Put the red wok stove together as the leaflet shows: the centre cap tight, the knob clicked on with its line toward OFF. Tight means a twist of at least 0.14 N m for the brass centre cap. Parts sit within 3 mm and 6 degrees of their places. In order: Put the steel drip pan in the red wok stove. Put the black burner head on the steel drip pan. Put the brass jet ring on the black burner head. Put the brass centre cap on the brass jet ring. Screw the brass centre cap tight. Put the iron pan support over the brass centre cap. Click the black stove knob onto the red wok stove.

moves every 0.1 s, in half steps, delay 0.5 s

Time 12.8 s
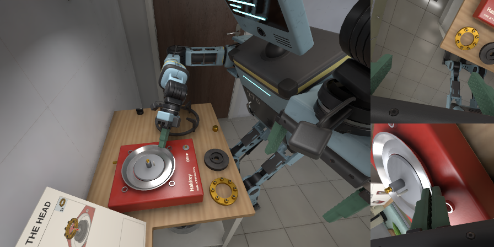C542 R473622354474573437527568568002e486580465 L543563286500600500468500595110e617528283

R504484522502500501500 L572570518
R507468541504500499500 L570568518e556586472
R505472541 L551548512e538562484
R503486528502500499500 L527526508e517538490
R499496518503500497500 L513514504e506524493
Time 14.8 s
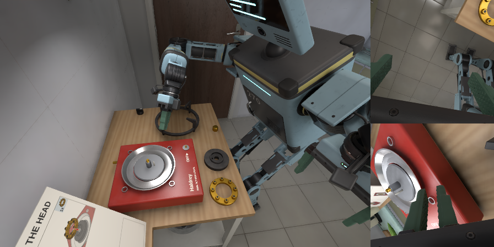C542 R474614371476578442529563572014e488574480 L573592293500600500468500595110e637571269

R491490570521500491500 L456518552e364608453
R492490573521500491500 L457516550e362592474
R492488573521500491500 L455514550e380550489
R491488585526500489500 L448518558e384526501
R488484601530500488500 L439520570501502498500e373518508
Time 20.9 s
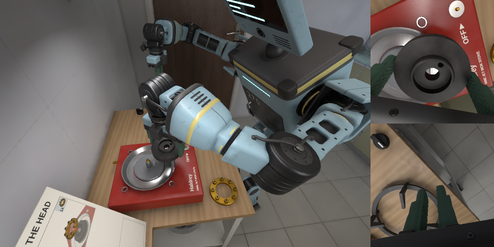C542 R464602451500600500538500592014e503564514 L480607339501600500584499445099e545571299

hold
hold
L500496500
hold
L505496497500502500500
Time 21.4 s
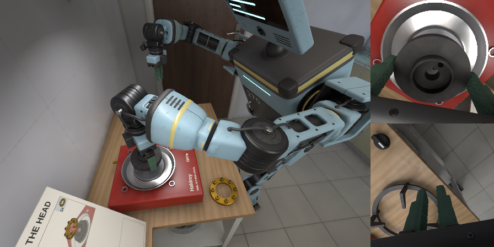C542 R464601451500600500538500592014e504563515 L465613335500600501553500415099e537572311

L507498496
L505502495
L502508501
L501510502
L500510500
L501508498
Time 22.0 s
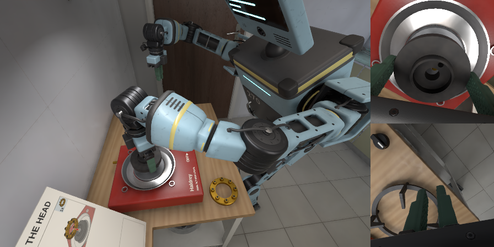C542 R464601451500600500538500592014e504563515 L465613334500600500551500414099e537572311

L500508500
L500508500499500502500
L500508500
L500508500
L500510500
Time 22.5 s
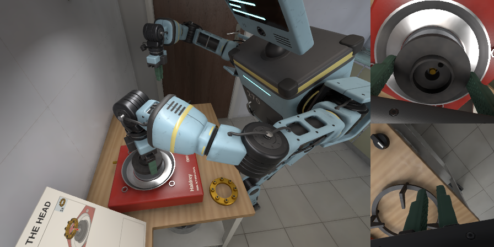C542 R464601451500600500538500592014e504563515 L466616334500600500551500414099e537574310

L500510500
L500510500
L500508500
L500508500
L500506500
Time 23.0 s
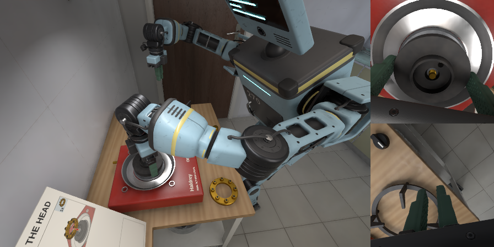C542 R464601451500600500538500592014e504563515 L466619334500600500551500414099e538575309

hold
hold
L502502501500500500511
hold
hold
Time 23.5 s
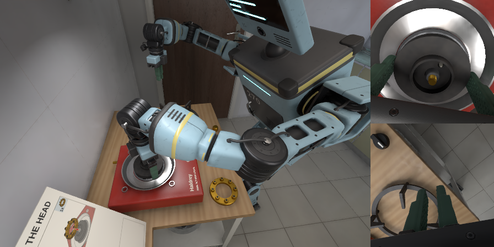C542 R464601451500600500538500592014e504563515 L466622334500600500551500414099e538577309

hold
L502486501
L507458498
L529444494500498500500
L562450486e537474442
L589468479501496498500
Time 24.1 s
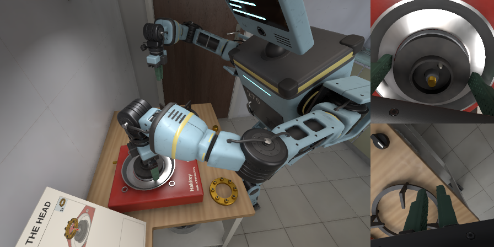C542 R464601451500600500538500592014e504563515 L466622334500600499551500414110e538577308

L600484476502496499500
L602498477502494499500
L604508477501494498500
L604516477501494498500
L604522477501494498500e577514439
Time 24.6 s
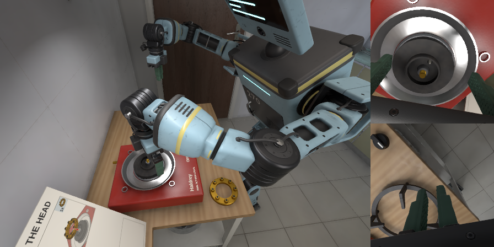C542 R464602451500600500538500592014e504564515 L472613333499600499552500415110e542573302

L602528477501494498500e577510447
L600536478501494498500e580514452
L593544480501494498500
L582552481
L564556485501498498500
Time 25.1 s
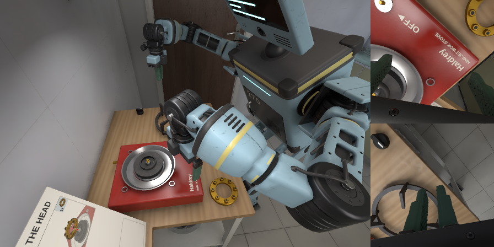C542 R464601451500600500538500592014e504564515 L499613326499600500556500417110e560576282

L542554491501498498500
L520538495
L506518500
hold
L500500500
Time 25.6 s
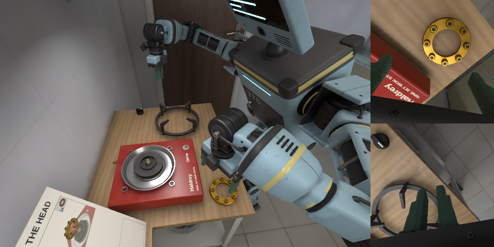C542 R464601451500600500538500592014e504563515 L524623321499600500560500420110e581580270

hold
L500510500
L500528500
L502540501
L502542501
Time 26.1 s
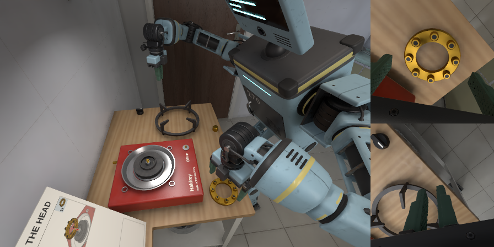C542 R464601451500600500538500592014e504563515 L530631320500600500561500421110e586584268

L500536500
L500530500
L500520500
hold
hold
hold
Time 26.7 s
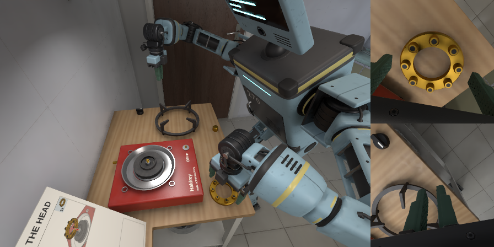C542 R464601451500600500538500592014e504563515 L530638320500600500561500421110e587587268

L500500500500500500460
L500500500500500500460
L500500500500500500460
L500500500500500500490
L500486500500500500490
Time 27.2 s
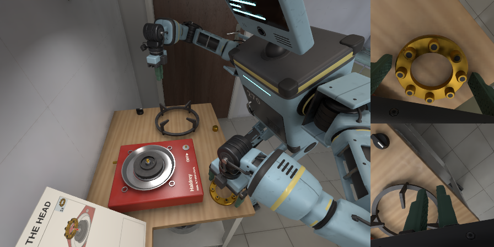C542 R464601451500600500538500592014e504563515 L530643320500600500561500421110e587589268

L498460499500500500490e496478499
L494430500e492466500
L489408503500498500500e482462505
L471404506e468462510
L449414513501498498500e447466518
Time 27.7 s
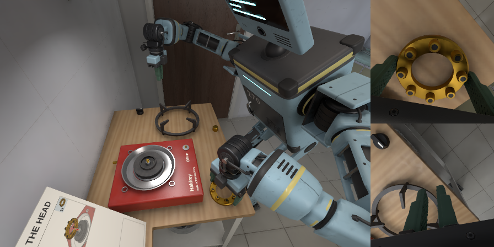C542 R464601451500600500538500592014e504563515 L530643320500600500561500421096e587589268

L427426517501498498500e432468529
L414438519500496500500e425472537
L405450521499496502500e423474545
L402464522500496500500e423478551
L398470521499494502500e426480556
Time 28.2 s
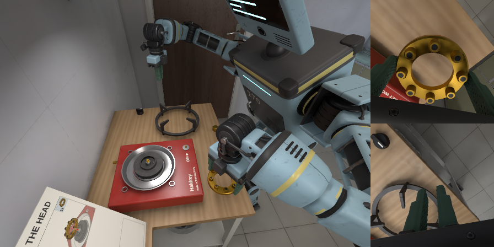C542 R464601451500600500538500592014e504563515 L526622321500600500562500421096e584581269

L396480523499494502500e426482564
L396488523499496502500e429486569
L396496523499496502500e431488576
L399512519e434496581
L405522519499498502500e444500580
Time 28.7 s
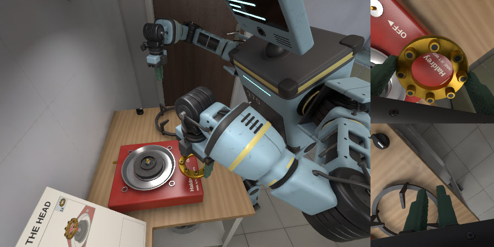C542 R464601451500600500538500592014e504564515 L502608326501600501565500424096e563573280

L425538514498498501500
L454542510
L478532504
L492520498
hold
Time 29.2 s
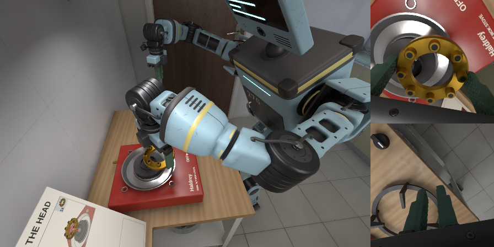C542 R464601451499600500538500592014e504564515 L474607332501600501567500426096e544570299

hold
hold
L501500502
L501502502
L501506502
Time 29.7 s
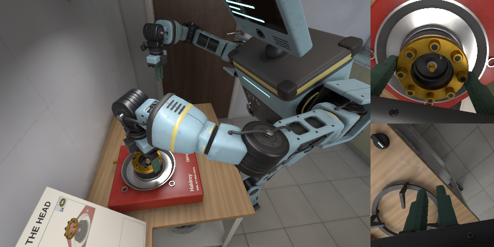C542 R464601451500600500538500592014e503564514 L465615333500600500568500427096e537573310

L501508502
L499510502
L500510500
L500510500
L500510500
L500508500
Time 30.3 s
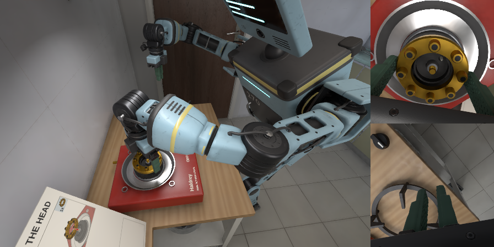C542 R464601451500600500538500592014e503564514 L466616334500600500568500427096e537574310

hold
L500498500
hold
hold
hold
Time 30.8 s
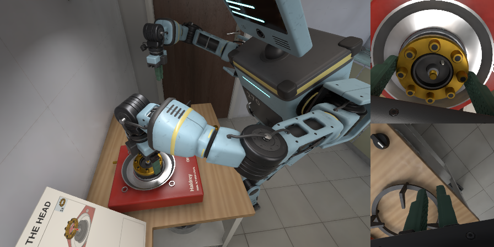C542 R464601451500600500538500592014e503564514 L466619334500600500568500426096e537575309

hold
hold
L502500501500500500514
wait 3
L502492501500498500500
L507468506500492500500
L520450518499484502500
L544456543500472500500
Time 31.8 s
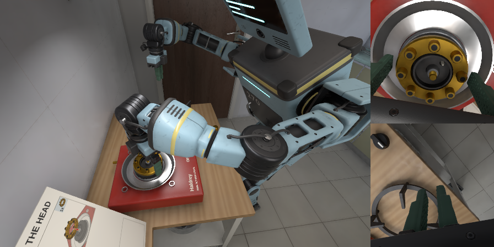C542 R464601451500600500538500592014e503564514 L466619334500600500568500427110e537575309

L566474562502460501500
L576490571502448501500e519496470
L578502572501436498500e514498479
L576506571501428498500e507498490
L570512568502424499500
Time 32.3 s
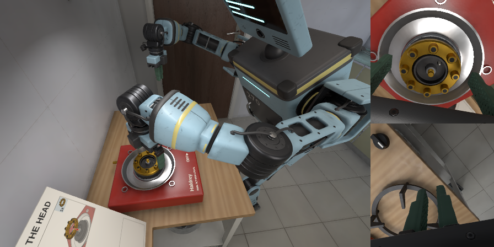C542 R464601451500600500538500592014e503564514 L469612337499600500574500433110e538573308

L562514559502424499500
L559516556503424497500
L556514553503424497500e496496505
L556514553501422498500
L556516553501422498500
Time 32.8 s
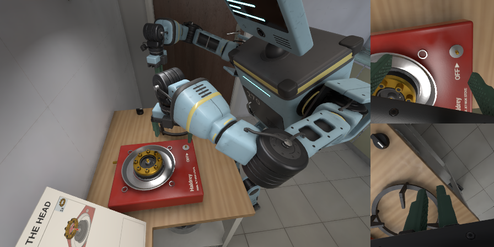C542 R464601451500600500538500592014e504564515 L488610356499600500598501482110e542572302

L557516556501424498500
L561522557501424498500
L564524560501424498500e487494525
L571528566502426499500
L572532568502434499500
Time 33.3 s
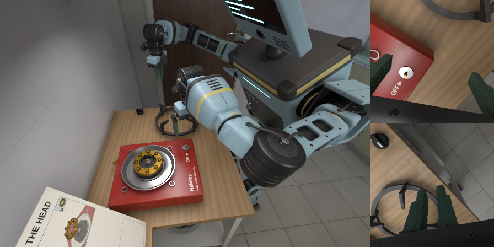C542 R464602451500600500538500592014e503565514 L504614370499600500586501550110e541572303

L571538566501446498500
L562538559501456498500
L548540545501468498500e483512537
L530534527502480499500e491508526
L513518512500490500500e495506511
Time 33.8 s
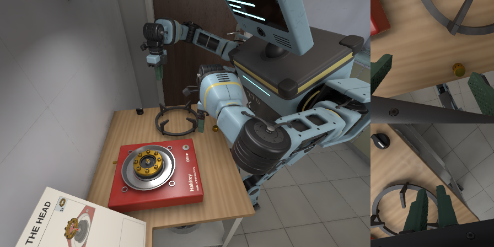C542 R464601451500600500538500592014e504564515 L521621386499600500535500594110e537571310

Le499500504
hold
hold
hold
L497526495500502500460
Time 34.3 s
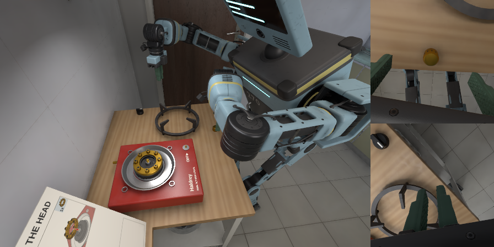C542 R464602451500600500538500592014e503564514 L533631398500600500504500600110e532574321

L496552493501502498460
L498554493501500498460
L499540498502500501460
L500524500500500500467
L502508501500500500500
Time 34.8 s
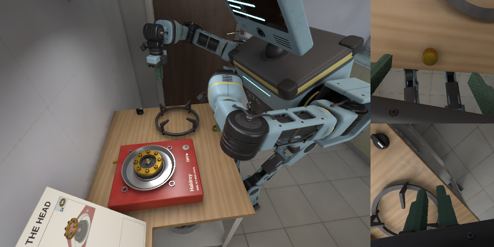C542 R464601451500600500538500592014e504564515 L533631398499600500504500600110e532574322

hold
hold
hold
hold
L498500499500500500460
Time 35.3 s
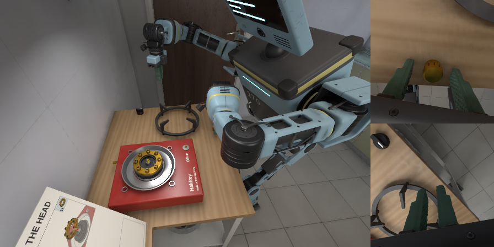C542 R464601451500600500538500592014e504564515 L533642397500600500504500600048e532581320

L498500499500500500460
L500500500500500500460
hold
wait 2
L496486499500498500500
L491462493500492500500
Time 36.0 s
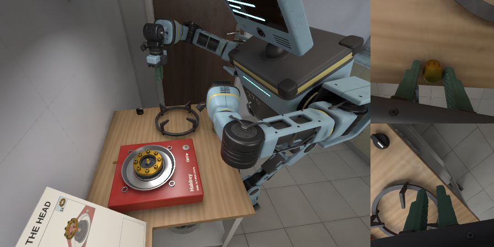C542 R464601451500600500538500592014e504564515 L533642397500600500504500600027e532581320

L475444478500482500500
L454440456498470499500
L436444440498456499500
L427448434500444500500e527464449
L427454434500434500500
L429458434500426500500
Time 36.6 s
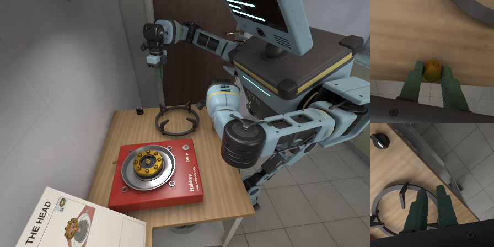C542 R464601451500600500538500592014e504564515 L532638397500600500502500600027e533579320

L434464438498422499500
L439468443498420499500
L444472449498422501500
L444474449499422502500e511478491
L444476447500422500500
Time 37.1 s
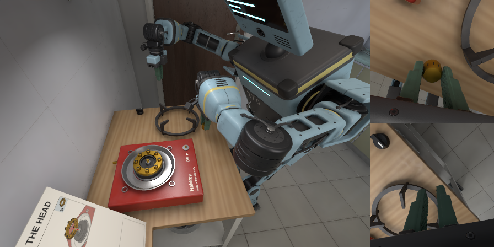C542 R464601451500600500538500592014e504564515 L516624382500600500459500591027e538570308

L444474447500420500500
L441474444499422502500
L436478440500422500500
L429480434500424500500e497486510
L424480431498428499500e493488519
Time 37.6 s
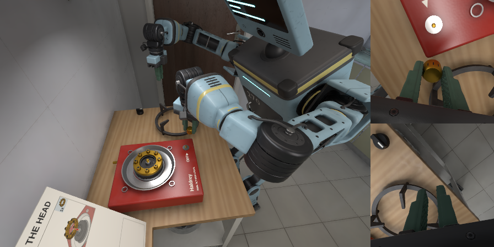C542 R464602451500600500538500592014e504564515 L500615367500600500409500540027e542566303

L422486428498438501500e487492525
L426498431498450501500
L435510442499462502500
L457528461500474500500
L477528479498484501500
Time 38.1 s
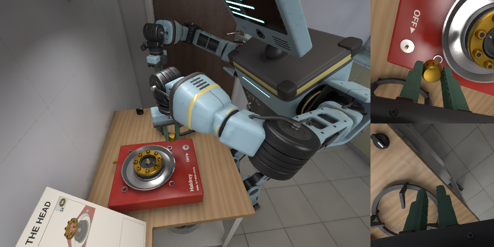C542 R464601451500600500538500592014e503564514 L484609351500600501405501469027e543563303

L491516493
hold
hold
hold
hold
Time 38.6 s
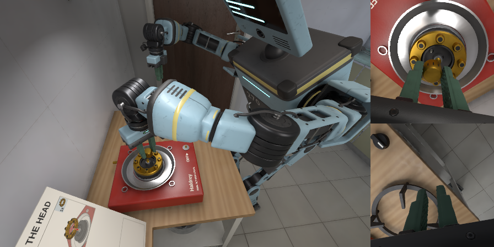C542 R464601451500600500538500592014e503564514 L466609335500600501427501431027e539564310

L502504499502500499500
L502508499
L502510501
L501510502
L500510500
hold
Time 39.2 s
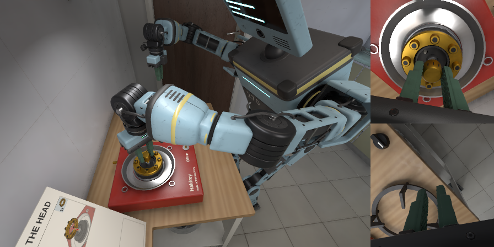C542 R464601451500600500538500592014e503564514 L465611334500600500429499429027e538565311

hold
hold
L499500502500546500500
L499500502500590500500e499500502
L499500502502608501500
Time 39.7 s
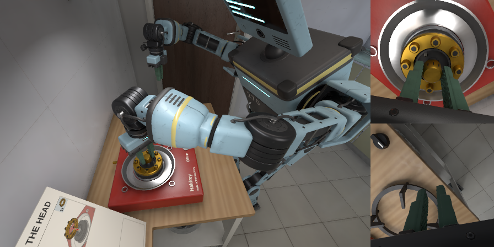C542 R464601451500600500538500592014e503564514 L466614334500600500430500429027e538567310

L499500502502610501500
L499500502500612500500
L499500502500610500500e498502499
L499500502502610501500
L499500502502610501500
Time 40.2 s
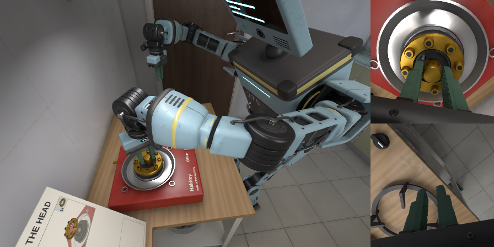C542 R464601451500600500538500592014e503564514 L466614334500600500411500455026e538567310

L499500502502610501500e501502498
L499500502500610500500
L501500502500610500500
L502500501502610501500e501502496
L502500501502610501500
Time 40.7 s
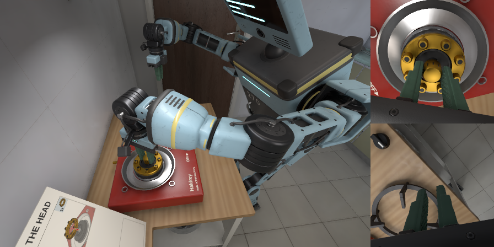C542 R464601451500600500538500592014e504564514 L466614334500600500415500552026e538568310

L500500500502610501500
L500500500500610500500
L500500500500610500500e502500499
L500500500502610501500
L500500500502608501500
